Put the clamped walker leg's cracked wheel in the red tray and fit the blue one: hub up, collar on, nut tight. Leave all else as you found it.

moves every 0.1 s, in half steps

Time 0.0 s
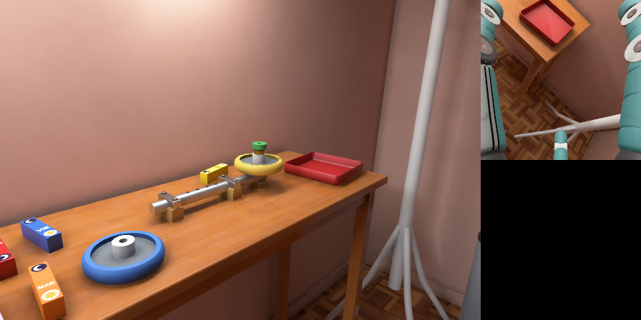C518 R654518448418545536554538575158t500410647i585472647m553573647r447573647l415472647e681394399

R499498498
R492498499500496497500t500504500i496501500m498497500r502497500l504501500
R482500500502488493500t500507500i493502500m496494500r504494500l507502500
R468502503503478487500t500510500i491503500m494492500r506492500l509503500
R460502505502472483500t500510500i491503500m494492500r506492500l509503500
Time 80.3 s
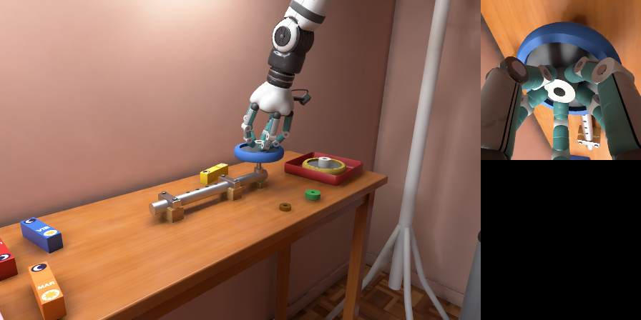C518 R514551450476595518460508409027t500480646i520493646m513518647r487518646l478493646e575410398

R503510500
R502508499
R503506500
R503508500
R503508500
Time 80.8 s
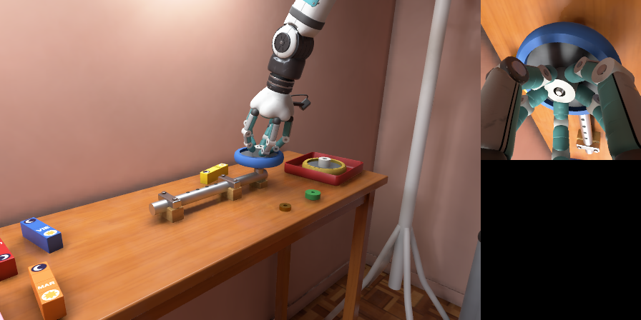C518 R514554450476595518460508409027t500480646i520493646m513518647r487518646l478493646e575412399

R502508499
R502508499
R503510500
R503510500
R503508500
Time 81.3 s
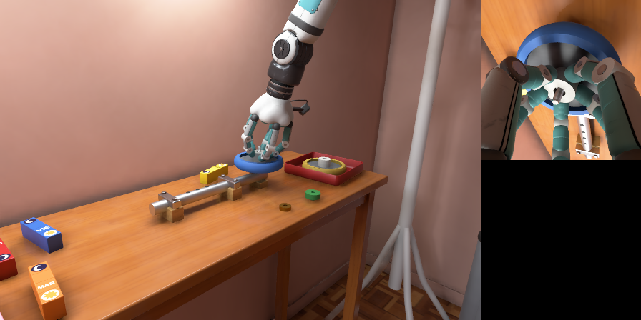C518 R514558450476595518460508409027t500480646i520493646m513518647r487518646l478493646e574415400

R503506497
R503504497
Ri479504488l520512487
R503498500
hold
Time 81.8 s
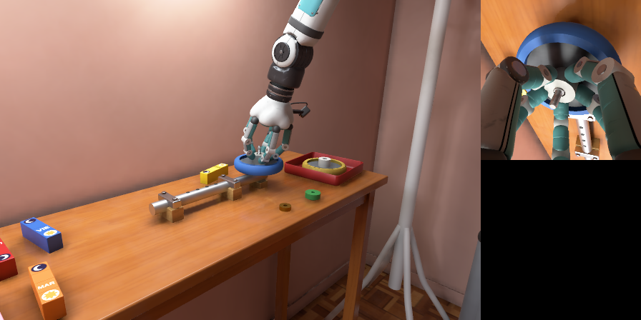C518 R514559450476595518460508409027t500480646i520493646m513518647r487518646l478493646e573415400

Rt500511494i486503493m488488491r509486491l514508492
Rt500503499i497501499m497497499r502497499l504502499
Rt500499500i501500500m500501500r499500500l500499500
hold
Rt500499499m500500499r500500499l500500499
R503500500i500499499m500500499r500500499l499500499
Rt500497500i503498500m502503500r498503500l497500500
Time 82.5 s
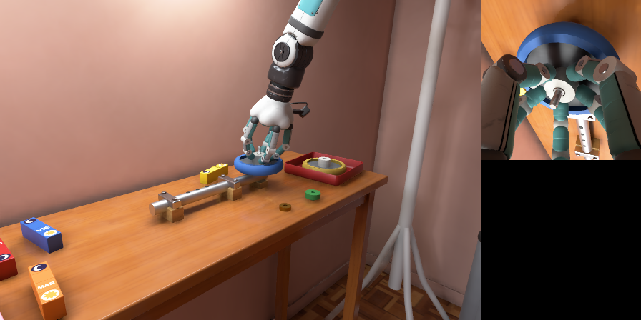C518 R514559450476595518460508408031t500477646i522493646m514519647r486520646l476492646e573415400

Rt500492500i507497500m504506500r496506500l493499500
hold
Rt500496500m502503499r498502500l497499500
R502490499m501502500l500499500
R502468499m500501500l501500500
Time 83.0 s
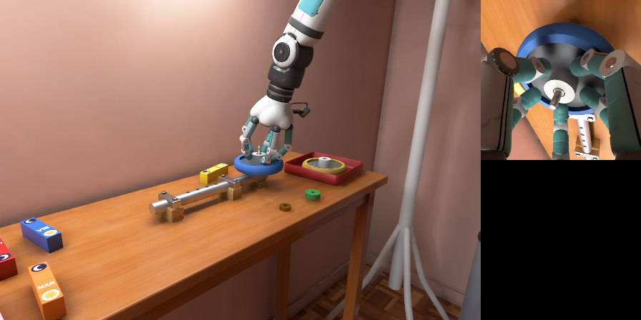C518 R514558450476595518460508409044t500470646i528490646m518524646r482525646l470491646e574415400

R503446497t500500501i500500501m500500501
R505432493499498498500
R509434482496496495500m500499500
R514450463494494492500
R520470442493492488500
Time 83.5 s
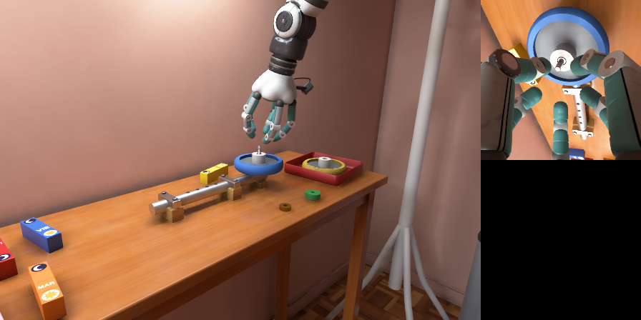C518 R515544446479596516463507407044t500470647i529490647m518524647r482524646l471491646e578403395

R526486422489490483500
R532498409486488480500
R533508405485488479500
R530520413486488480500
R524540431490490485500
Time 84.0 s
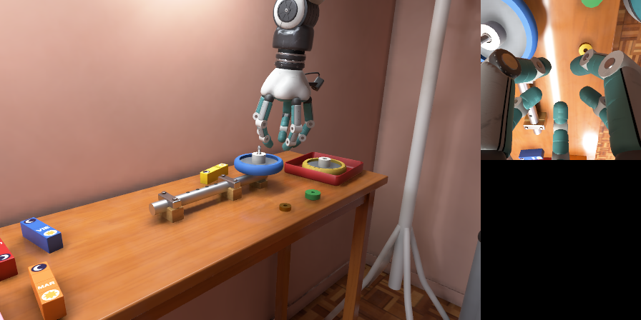C518 R523544423495600504474502404044t500470647i528490647m518524647r482524646l471491646e576399387

R517562452492494491500
R512580474495496494500
R507586489
R503572497
R503548500
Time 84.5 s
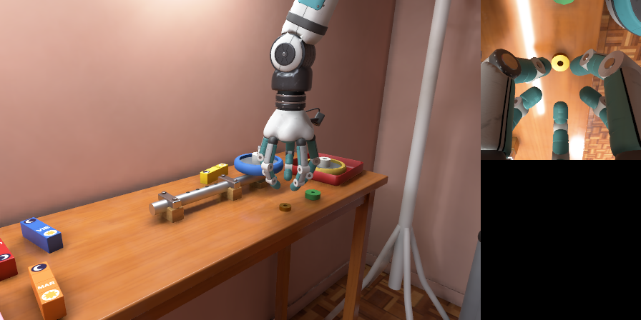C518 R526563415500600500477500403044t500470647i528490647m518524647r482524646l471491646e567412389

R503522500
hold
hold
R503516500
R501534502
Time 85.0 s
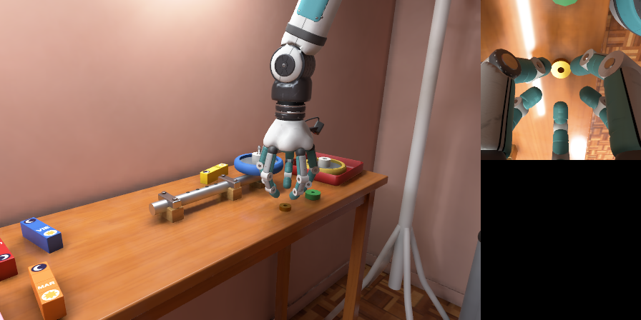C518 R526568415500600500477500403044t500470647i528490647m518524647r482524646l471491646e566416390

R504540502
R501532502
R503522500
R503514500
R503506500
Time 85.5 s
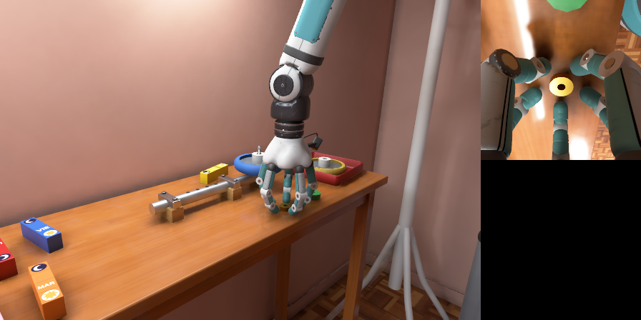C518 R526576416500600500477500403044t500470647i528491647m518524647r482524646l471491646e564422392

hold
hold
Rt500504500i497501500m498498500r502498500l502501500
Rt500505500i495502500m497496500r503497500l504501500
Rt500506500
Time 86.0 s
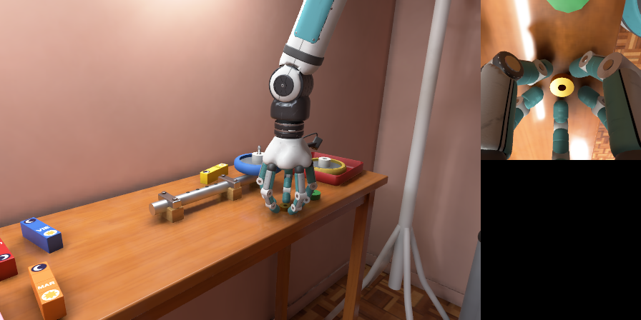C518 R526576416500600500477500403038t500474647i526492647m516522646r484522646l473492646e564422392

Rt500506500i495502500m497496500r502497500l504501500
Rt500505500i495501500m497496500r502497500l504501500
Rt500506500i495501500m497496500r502497500l504501500
Rt500506500i495501500m497496500r502497500l504501500
Rt500506500i495502500m497496500r502497500l504501500
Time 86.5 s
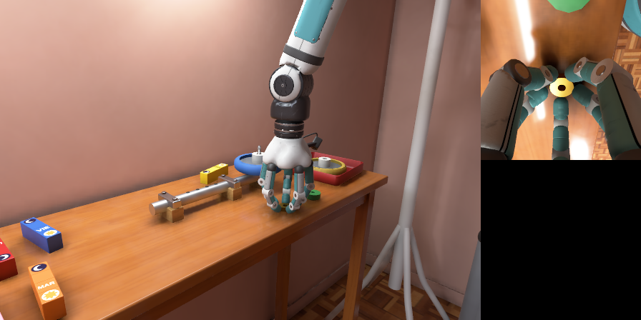C518 R526576416500600501477501403025t500482647i519494647m512517647r487519646l479493646e564422392

Rt500506500i495502500m497496500r502497500l504502500
Rt500501499i495502499m500500499r502496500l504502500
Rt500500499i499500499m500500499r499500500l505502500
Rt500505498i495501498m496495498r502497498l504501498
Rt500508497i491503496m494491496r505494496l507502496
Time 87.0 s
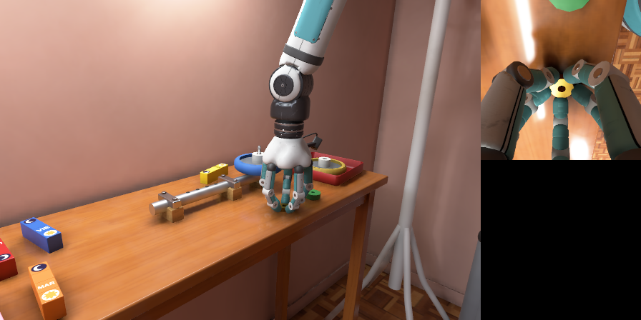C518 R525576416500600500477500403022t500483647i517494647m512516647r487517647l482494647e564422392

Rl506502496
hold
hold
R504492499i493503496
R504470499
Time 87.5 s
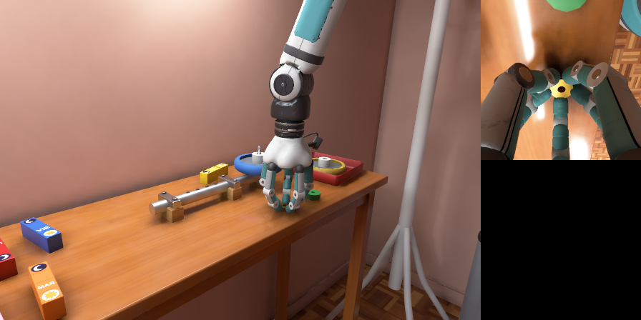C518 R526575416500600500477500403021t500485647i516495647m511516647r488517646l482494646e564422392

R503440500
R503416500
R503404503
R499402508500502500500
R494414521
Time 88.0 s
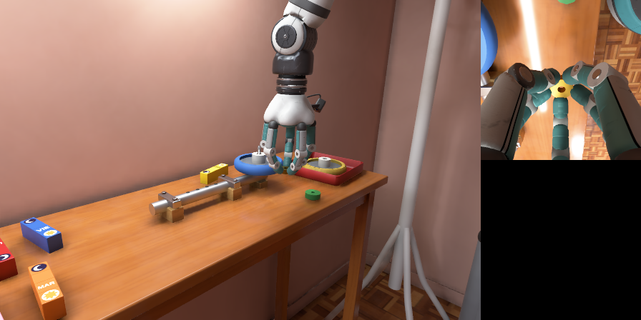C518 R525553417499600500476500403021t500485647i516495647m511516647r488517646l482494646e571405388

R489432537499504498500
R481452559499508498500i493504496r506495496
R474472578500510500500
R472486588500510500500
R470494592500510500500
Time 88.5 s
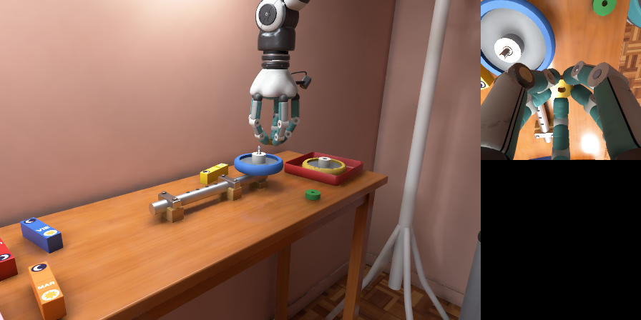C518 R518544436500600500469500405021t500485647i516495647m511516647r488517646l482494646e574405393

R472498585501510502500
R479502572501508502500
R487510550500506500500
R493520529
R497520513501502502500
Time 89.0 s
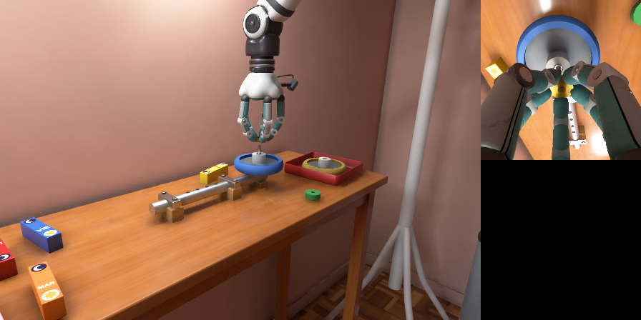C518 R513547450500600499464500407021t500485647i516495647m511516647r488517646l482494646e572417400

hold
R503500500
hold
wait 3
R503500500
hold
